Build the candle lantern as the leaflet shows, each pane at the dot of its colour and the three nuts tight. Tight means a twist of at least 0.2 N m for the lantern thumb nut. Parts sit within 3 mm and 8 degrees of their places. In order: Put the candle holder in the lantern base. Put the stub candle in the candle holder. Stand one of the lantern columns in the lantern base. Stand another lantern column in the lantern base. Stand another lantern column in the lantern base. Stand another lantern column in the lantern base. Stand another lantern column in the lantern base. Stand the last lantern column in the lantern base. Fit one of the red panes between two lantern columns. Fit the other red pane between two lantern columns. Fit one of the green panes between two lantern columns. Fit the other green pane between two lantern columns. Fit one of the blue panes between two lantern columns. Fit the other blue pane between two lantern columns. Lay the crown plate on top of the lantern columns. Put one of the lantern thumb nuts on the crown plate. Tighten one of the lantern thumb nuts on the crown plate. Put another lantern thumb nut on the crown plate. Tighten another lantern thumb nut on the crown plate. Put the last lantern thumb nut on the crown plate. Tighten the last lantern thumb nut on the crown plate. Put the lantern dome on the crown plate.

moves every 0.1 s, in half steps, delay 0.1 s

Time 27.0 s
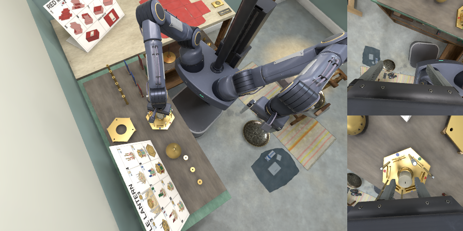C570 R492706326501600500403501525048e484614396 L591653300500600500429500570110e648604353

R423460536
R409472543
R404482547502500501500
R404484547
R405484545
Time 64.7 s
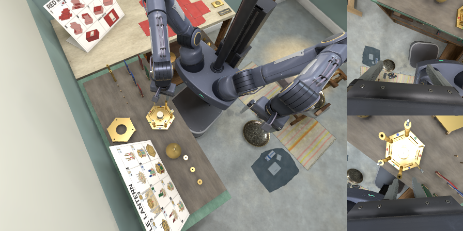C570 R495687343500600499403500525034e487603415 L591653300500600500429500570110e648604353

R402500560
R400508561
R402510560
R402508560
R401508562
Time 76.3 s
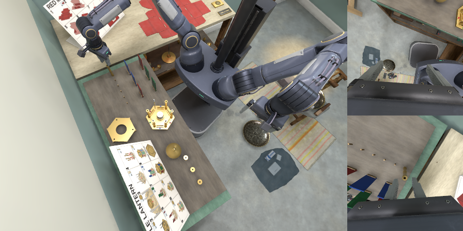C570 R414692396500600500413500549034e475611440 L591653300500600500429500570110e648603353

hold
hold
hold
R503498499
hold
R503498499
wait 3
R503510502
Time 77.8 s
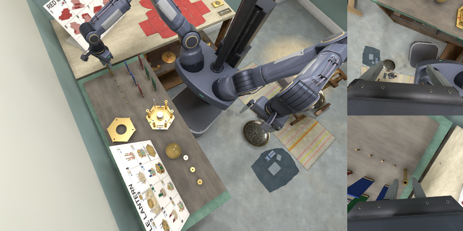C570 R414700396500600500413500550034e473612439 L591653300500600500429500570110e648603353

R502516501
hold
hold
R502498501500500500466
hold
R502500501
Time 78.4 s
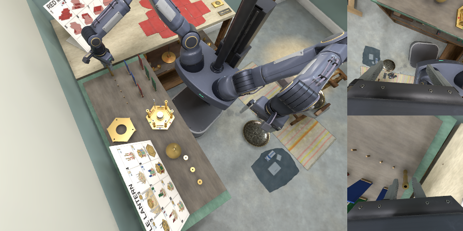C570 R414703396500600500413500550034e471614440 L591653300500600500429500570110e648604353

hold
hold
hold
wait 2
R502480501
R502458501
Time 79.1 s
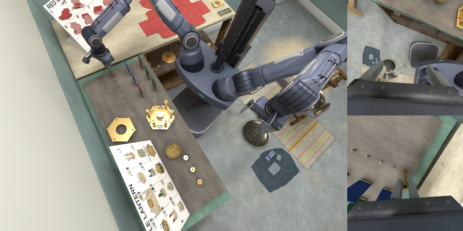C570 R414703396500600500413500550014e471614440 L591653300500600500429500570110e648604353

R503426499
R511410495
R534416474
R559434455
R576456440
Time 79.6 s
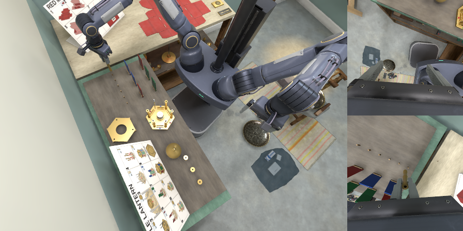C570 R418685393500600500413500550014e477609440 L591653301500600500429500570110e648604353

R582466434
R586474432
R585474434498500499500
R584474436
R585474434
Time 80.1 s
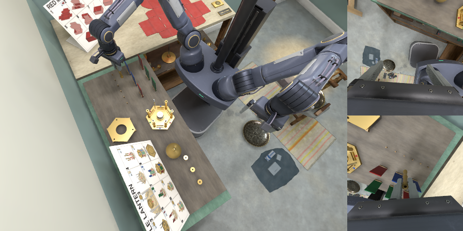C570 R439677376500600500413500550014e485603437 L591653300500600500429500570110e648604353

R585476434
R586474432
R582474434
R582474434e497500469
R584476436
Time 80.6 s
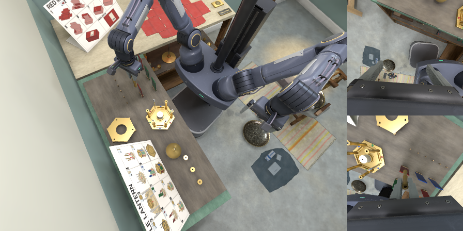C570 R461671358500600500413500550014e488601432 L591653300500600500429500570110e648604353

R584476436
R584474436
R576478440
R558494457
R535510476
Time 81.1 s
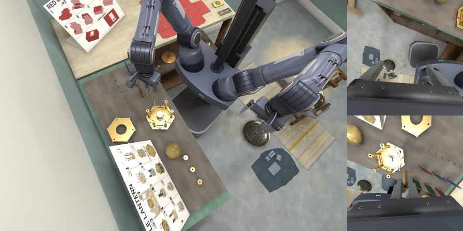C570 R481666342500600500413500550014e488602421 L591653300500600500429500570110e648603353

R516510491
hold
hold
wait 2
R499500502
R498500503
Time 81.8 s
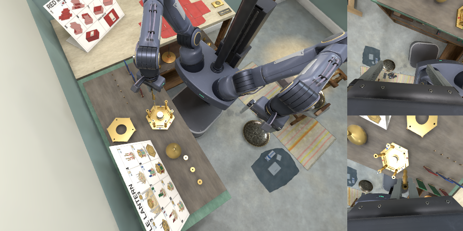C570 R484667339500600500413500550014e488602417 L591653300500600500429500570110e648603353

hold
hold
hold
R501502503
R502508504
R502510504
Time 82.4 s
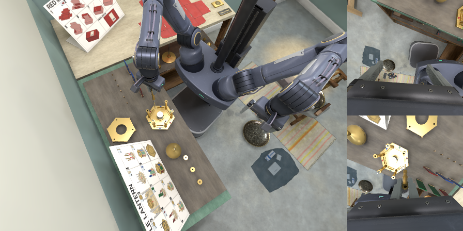C570 R484668340500600500413500550014e488602418 L591653300500600500429500570110e648603353

R501508503
R501508503
R501510503
hold
hold
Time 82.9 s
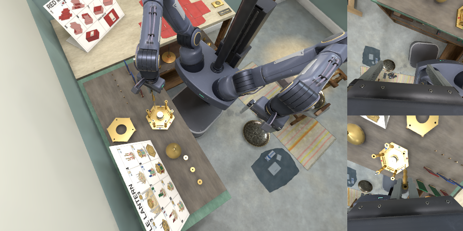C570 R484671340500600500413500550014e488602417 L591653300500600500429500570110e648603353

hold
R501512503
R501530503
R501554503
R501568503
R502576504
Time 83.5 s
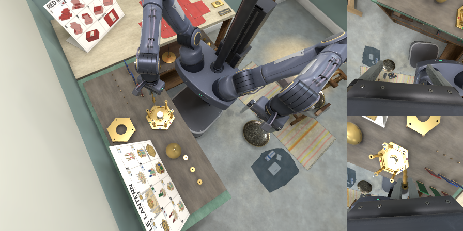C570 R484677340500600500413500550014e487603417 L591653300500600500429500570110e648603353

R501574503
R502570501e479520481
R502560501
R502544504
R501528503500500500514
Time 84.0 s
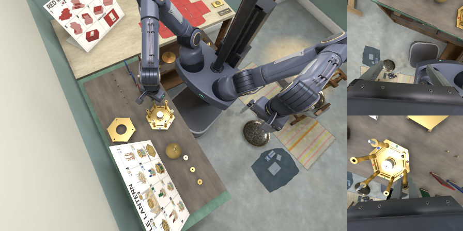C570 R484696340500600500413500550014e483607412 L591653300500600500429500570110e648603353

R501514503
R501506503
hold
hold
hold
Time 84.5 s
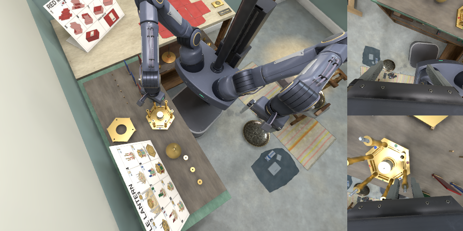C570 R484700340500600500413500550028e482608411 L591653300500600500429500570110e648604353

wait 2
R502480501
R501460503
R496434507498494499500
R491428513500486500497
R481446521500476500500
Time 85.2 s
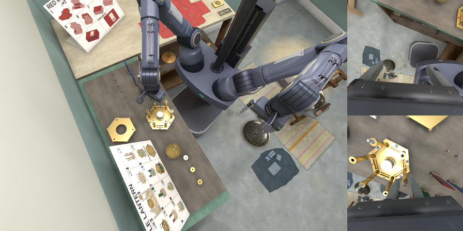C570 R484693340500600500413500549028e483606414 L591653300500600500429500570110e648604353

R477480528500466500500
R473498530500462500500
R472502532500462500500
R473506533500464500500
R473508533500464500500
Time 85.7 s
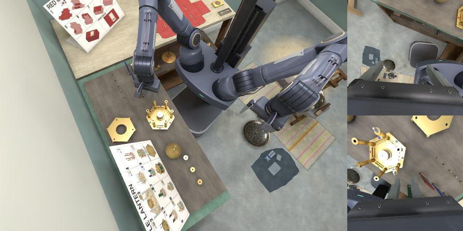C570 R478687346501600500402501522025e483605421 L591653300500600500429500570110e648603353

R473508530499462502500
R473508530499462502500
R473510533500462500500
R475510531500464500500
R473510533502462501500
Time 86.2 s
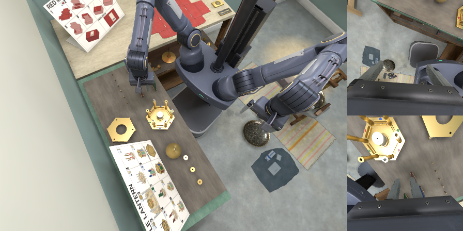C570 R471689354501600500401500489025e482605427 L591653300500600500429500570110e648603353

R475510531502462501500
R473508530500464500500
R474508528499466502500e492508523
R482506524499474502500
R489506517500482500500
